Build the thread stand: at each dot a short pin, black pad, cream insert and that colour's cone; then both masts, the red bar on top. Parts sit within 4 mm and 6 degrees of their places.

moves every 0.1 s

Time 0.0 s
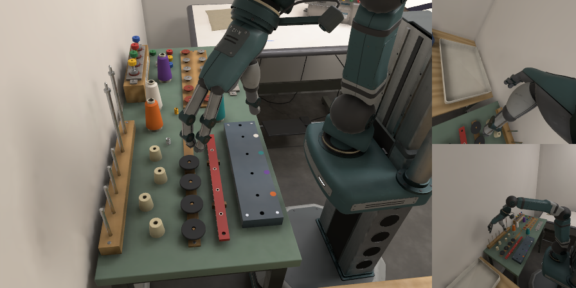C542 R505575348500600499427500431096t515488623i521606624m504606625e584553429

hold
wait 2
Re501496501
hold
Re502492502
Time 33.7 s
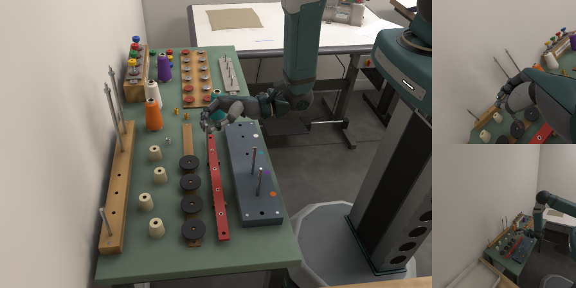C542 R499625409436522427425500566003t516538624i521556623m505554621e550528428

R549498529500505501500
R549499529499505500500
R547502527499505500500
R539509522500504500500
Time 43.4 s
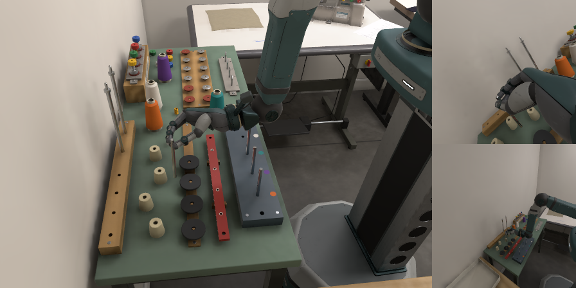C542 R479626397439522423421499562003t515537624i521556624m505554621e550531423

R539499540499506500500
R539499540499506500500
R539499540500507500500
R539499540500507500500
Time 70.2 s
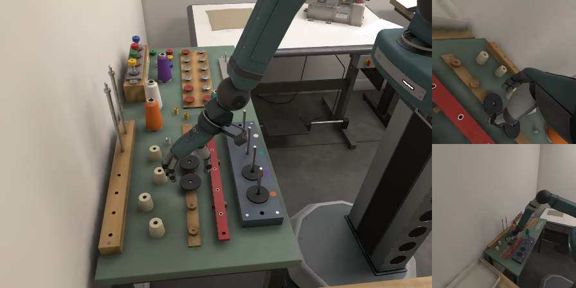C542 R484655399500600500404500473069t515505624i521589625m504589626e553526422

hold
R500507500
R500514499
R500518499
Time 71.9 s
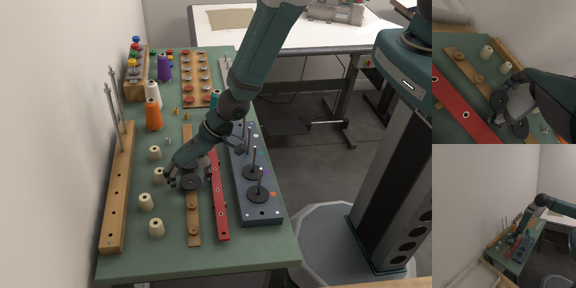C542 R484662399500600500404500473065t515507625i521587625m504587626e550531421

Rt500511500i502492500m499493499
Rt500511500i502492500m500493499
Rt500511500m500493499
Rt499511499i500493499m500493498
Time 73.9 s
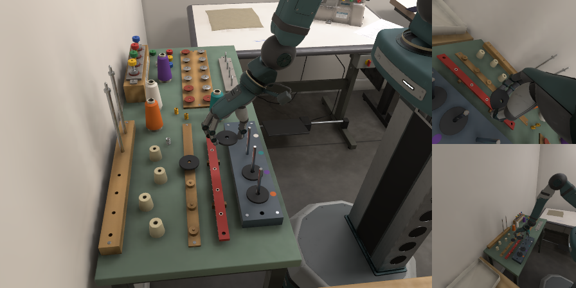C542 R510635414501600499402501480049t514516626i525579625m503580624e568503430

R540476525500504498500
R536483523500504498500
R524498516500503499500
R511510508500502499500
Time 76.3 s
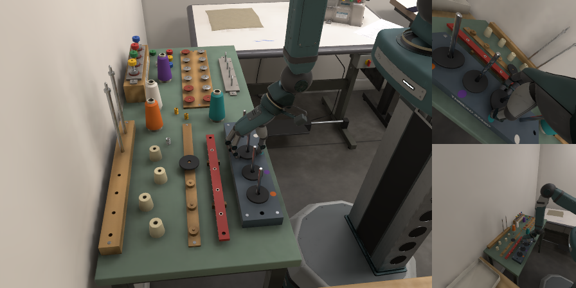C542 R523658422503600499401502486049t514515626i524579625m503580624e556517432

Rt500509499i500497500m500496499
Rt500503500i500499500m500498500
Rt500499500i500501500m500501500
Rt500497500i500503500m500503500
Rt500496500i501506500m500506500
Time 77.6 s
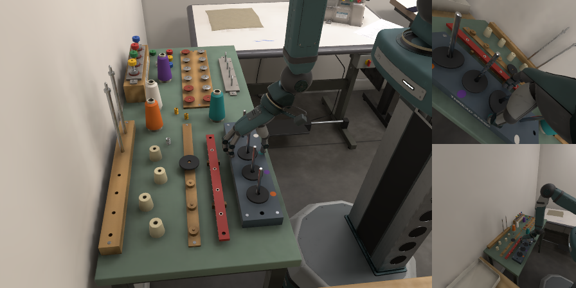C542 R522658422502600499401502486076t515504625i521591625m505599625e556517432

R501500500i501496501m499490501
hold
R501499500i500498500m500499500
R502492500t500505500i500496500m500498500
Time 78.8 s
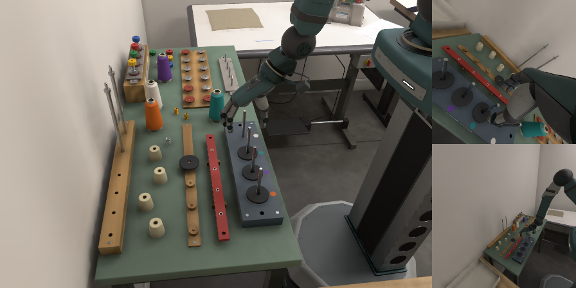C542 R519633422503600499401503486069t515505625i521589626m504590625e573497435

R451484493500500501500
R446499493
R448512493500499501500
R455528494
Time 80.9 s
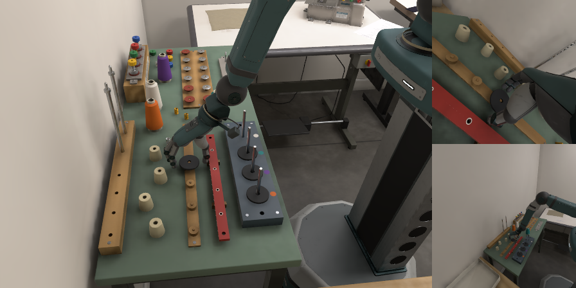C542 R483662417500600500401500485069t515505625i521589626m504590625e548530431

Ri500494500m500494500
Rt501503500i501493501m499495501
Rt502512501i503494501
Rt500511501i502492500m499493499
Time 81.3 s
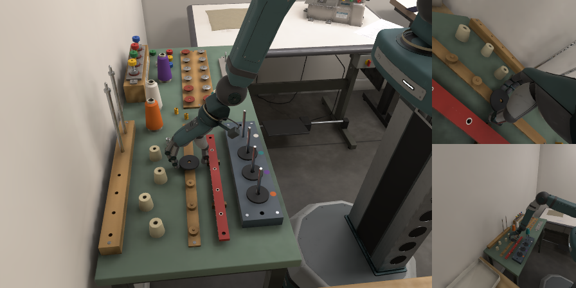C542 R483662417500600500401500485057t516511625i523582627m503585626e548530431

Rt500511501i501492500m500493499
Rt500511500i500493500m500493499
Rt500511499i500493499m500493498
Rt499512499i500493499m500493498
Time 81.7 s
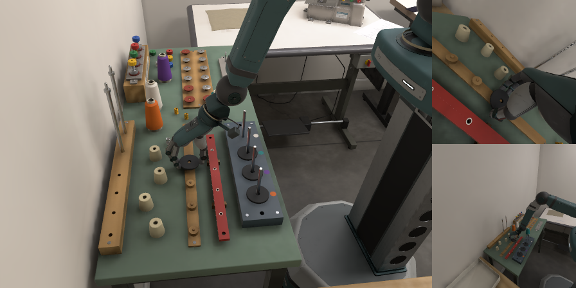C542 R483662417500600500401500485048t516515626i524578626m503579625e548530431

Rt498512499i499493499
hold
hold
R501492501t500513499m501494499
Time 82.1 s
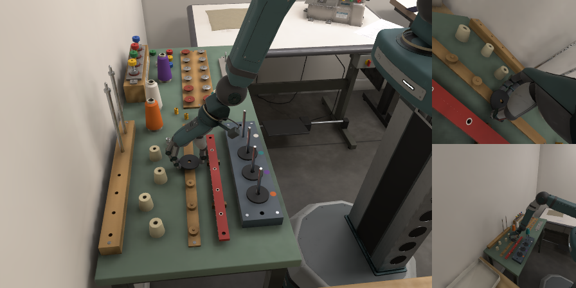C542 R483662416500600500401500485048t514515626i524577626m503579625e548530431

R503482502
R510474507500501500500
R519471512500502500500
R528469518500503499500
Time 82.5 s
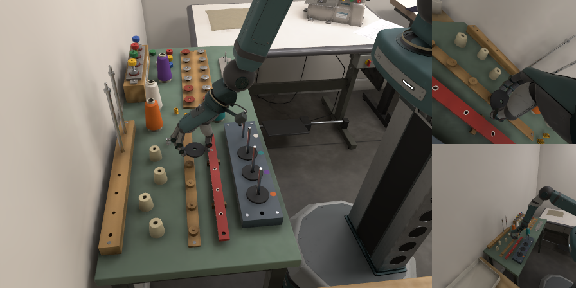C542 R488652420500600500401500487048t514515626i524577626m503579625e553521433

R535469522500504499500
R539469525499505499500
R540469526499506499500
R540469526500506499500
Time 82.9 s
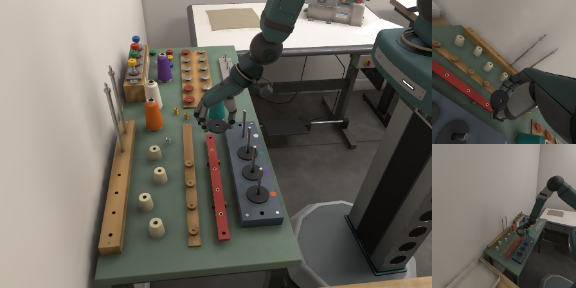C542 R504639430500600499400500494048t514515626i524577626m503579625e563506438

R540471526500506499500
R539476526500507498500
R535484523500507498500
R523499516
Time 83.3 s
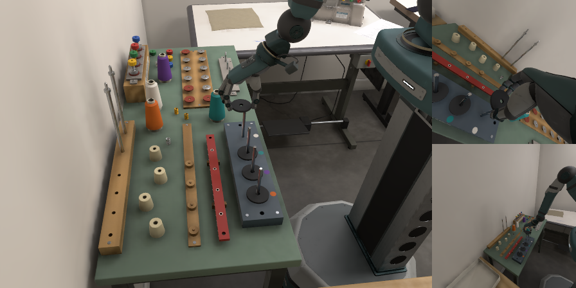C542 R519630439502600498400502503048t514515626i524577626m503579625e575495443

R511510509500502499500
R503511504
hold
hold
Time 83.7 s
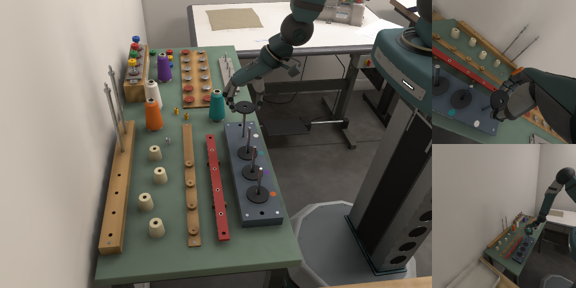C542 R520633441502600498400502504048t514515626i524577626m503579625e574496444

hold
R499502500
R499505499
R500508499
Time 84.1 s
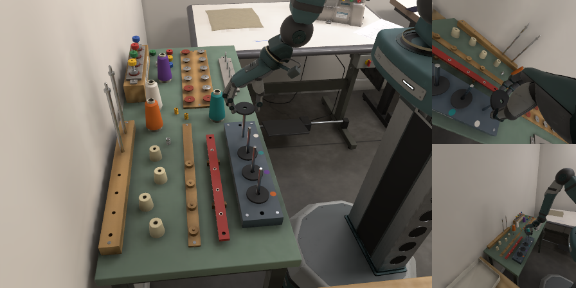C542 R520635440502600498400502504048t514515626i524577626m503579625e573496444

R500510500
R500517500
R500524500
R500529500
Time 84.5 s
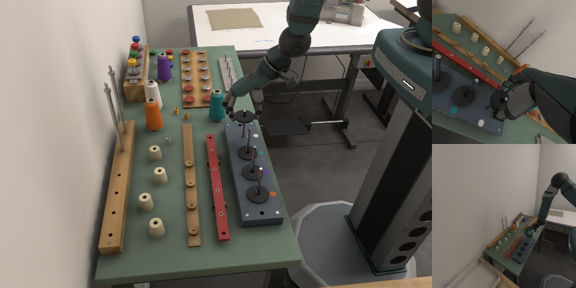C542 R520643440502600498400502504048t514515626i524577626m503579625e567502444

R500531500
R500531500
R500530500
R500523501
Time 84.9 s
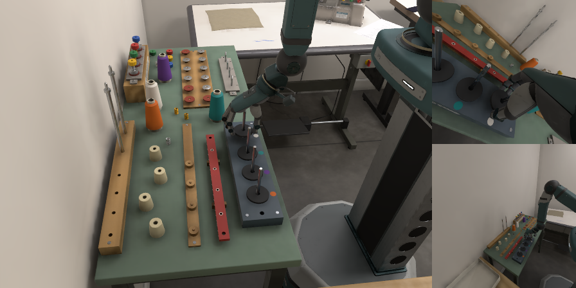C542 R520655440503600498400503504048t514515626i524577626m503579625e557513444

R501516501
R501508500
hold
R500501500500500500500i500496500
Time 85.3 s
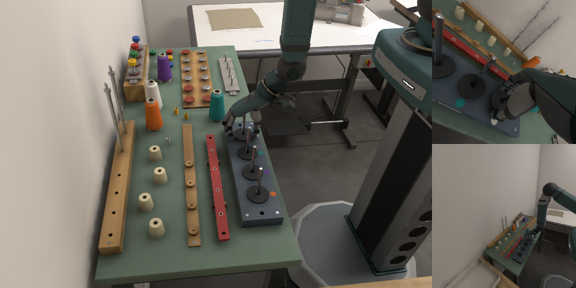C542 R520658440502600498400502504048t514515626i523577626m503579625e555517444

hold
hold
Rt500510499i500497499m500495499
Rt500503500i500499500m500498500
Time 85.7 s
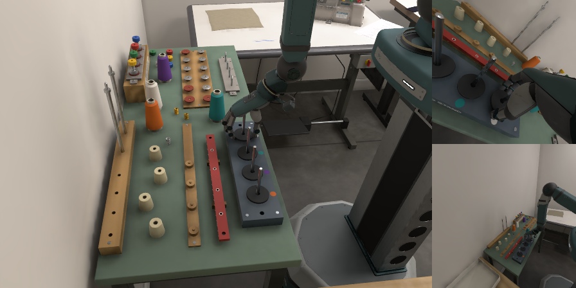C542 R520658441502600498400502504048t514515626i524577626m503579625e555517444

Rt500499500i500501500m500501500
Rt500497500i500503500m500503500
Rt500496499i500506500m500505500
Rt501485498i499516499m500515500
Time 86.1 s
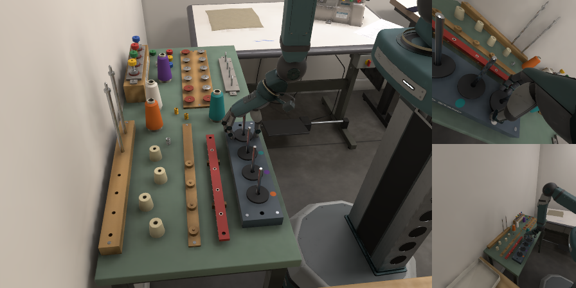C542 R520658440502600498400502504056t513510626i524580626m503583625e555517444

Rt501490498i498516499m501511500
Rt501495499i497513498m501508500
Rt501502500i498500500m501505501
Ri499495500
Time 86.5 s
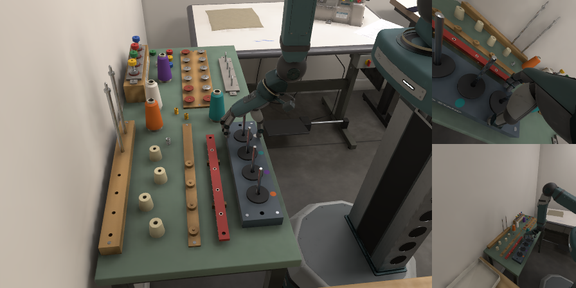C542 R520658441502600498400502504074t515503624i521593625m504592625e555517444

hold
R499499500i500497500
R500493500m500503500
R500484499t500501500
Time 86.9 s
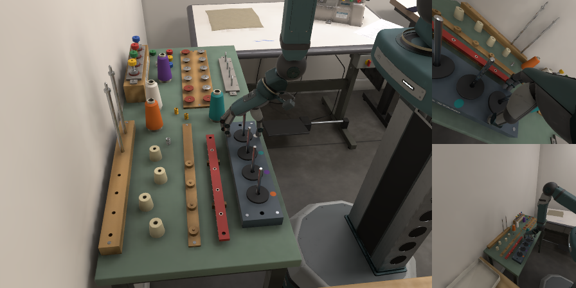C542 R520656441502600498400502504072t515504625i521589625m504595626e555516444

R500474499m500497500
R501469500m500494500
R500466500
R499467500
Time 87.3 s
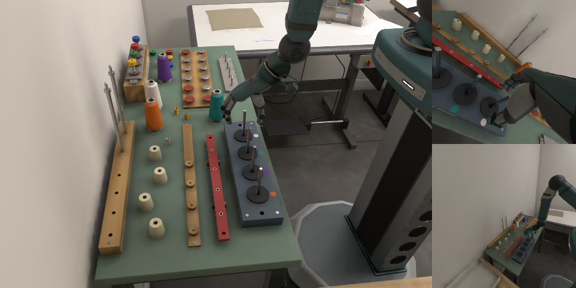C542 R520643441502600498400502504069t515505625i521589625m504590625e564505444

R492467498500499500500
R483469496m500499500
R469475493500498500500
R457482490500497500500
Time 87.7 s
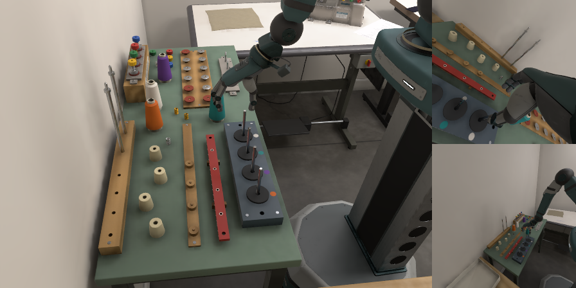C542 R511632438502600498400502502069t515505625i521589625m504589625e572497443

R450488488500497500500
R448492488500497501500
R447497488500497501500
R448501488501497501500
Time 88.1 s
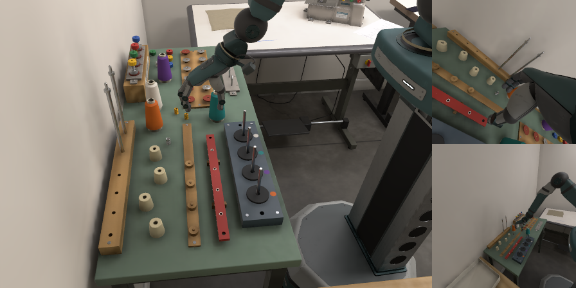C542 R490629434502600499400502497068t515505625i521589625m504589625e567501441

R449509488500497501500
R451518488500498501500
R455528489500498501500
R459534490500498502500
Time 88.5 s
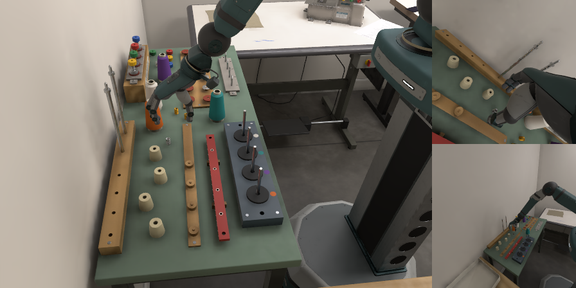C542 R470637429502600500400502494068t515505625i521589625m504589625e556515439

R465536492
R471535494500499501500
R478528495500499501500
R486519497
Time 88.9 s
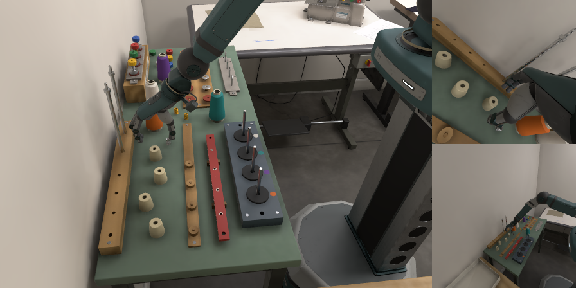C542 R459650426501600500400501493068t515505625i521589625m504589625e547531437

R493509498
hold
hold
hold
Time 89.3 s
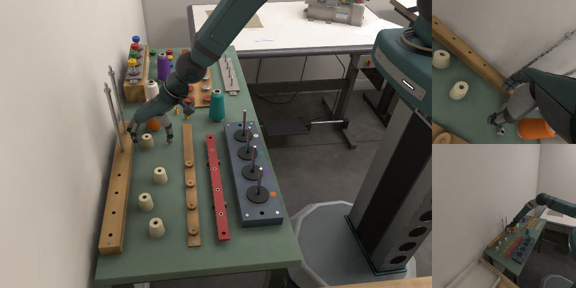C542 R458651426500600500400500493068t515505625i521589625m504589625e546534437

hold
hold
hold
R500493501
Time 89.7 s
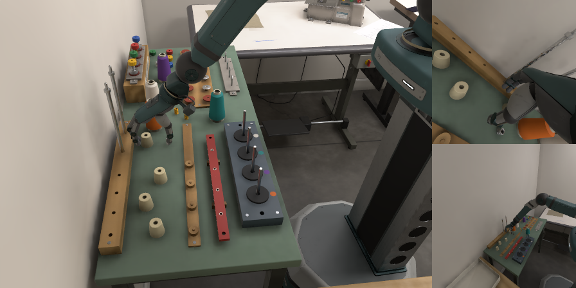C542 R458651426500600500400500493068t515505625i521589625m504589625e546534437

R499486503499501500500
R496484507497506501500
R494488512494510501500
R492497516492513501500
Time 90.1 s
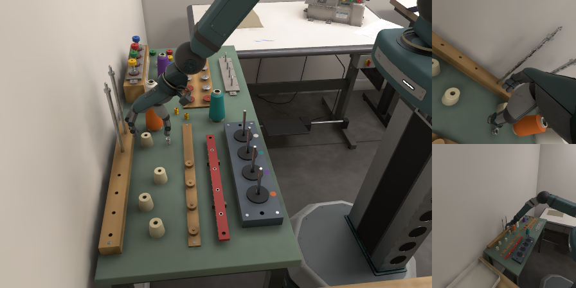C542 R456646429499600494400499502068t515505625i521589625m504589625e547531438

R491504518492514501500
R491509518491515501500
R491509518491514501500
R491509518492513502500
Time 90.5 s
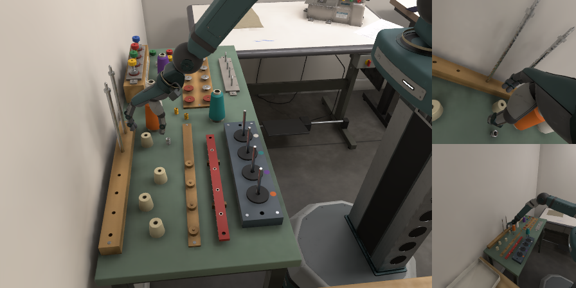C542 R452649436495598482403499523068t515505625i521589625m504589625e546535442

R493508516493512502500
R494506512494509501500
R496504508496506501500
R498502504498503501500
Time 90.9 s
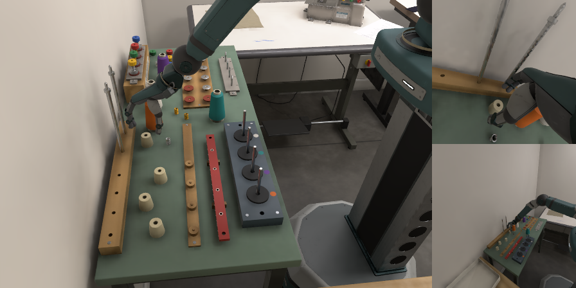C542 R450651440491597476406500534068t515505625i521589625m504589625e545538445

hold
hold
R500502501t500505500i500493501m500494500
R500505502t500511500i500487501m500488500
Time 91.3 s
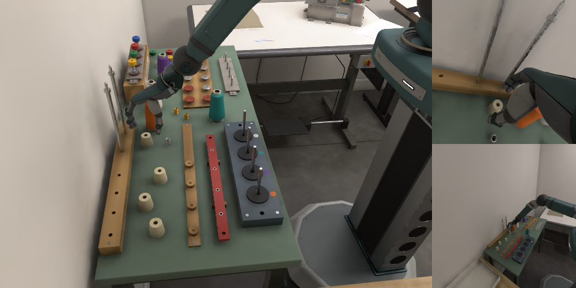C542 R450652440491597476406500535062t515508625i521585626m504585626e545539445

R499507502i500489500m500489500
R499508502t500503500i500496500m500495500
R500508502t500502500i500498500m500498500
R500508501500500500500t500503500i500499500
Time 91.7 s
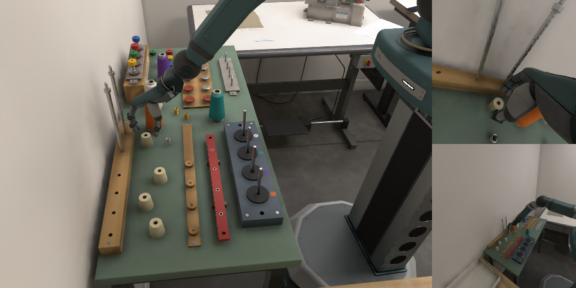C542 R449655441491597476406499535047t515515625i521577626m504577626e544541445

R500510501t500503499i500496499m500498499
R500511500t500502500i500500499m500499500
R500510500t500501500i500501500
R500509500
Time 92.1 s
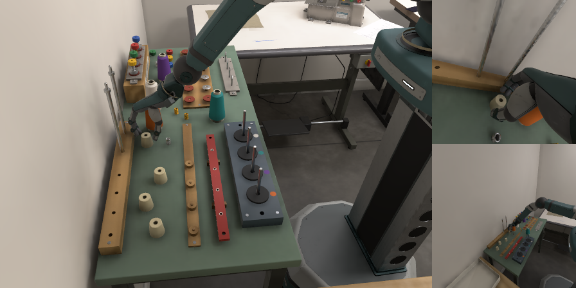C542 R449659441491597476406500535044t515517625i521576625m504576625e543545445

hold
R500502500
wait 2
Rt501508500i501497501m499497501
Rt500509500i502493499m499493498
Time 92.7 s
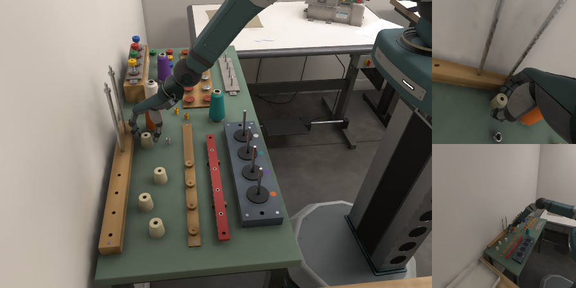C542 R449660441491597476406500535042t515519625i521576626m504576626e543546445

Rt500509500i502493499m499493498
Rt500509499i501493499m500493498
Rt501509499i500494499m500494498
Rt501509499i499494499m501494498
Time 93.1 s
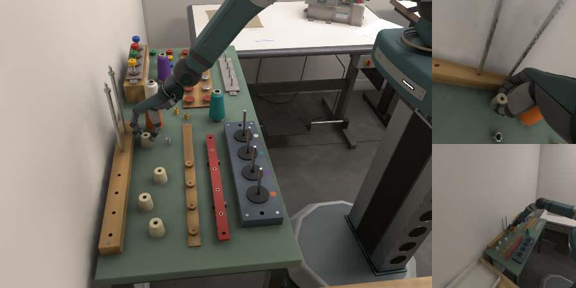C542 R449660441491597476406500535023t516529624i523567625m503567624e543546445

Rt501510498i499493498m501493497
Rt500511498i499493498
Rt498511497i499493498
Ri499493498m500494498
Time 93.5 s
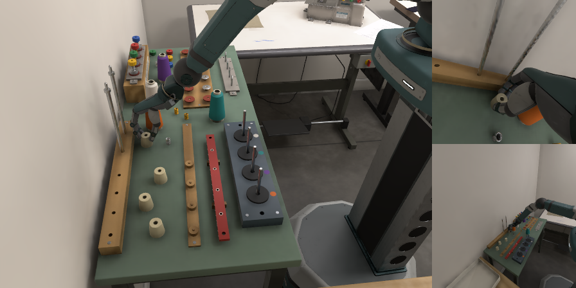C542 R449660441491597476406500535021t516530625i522565624m504566623e543546445

hold
hold
R501492500
R503483498
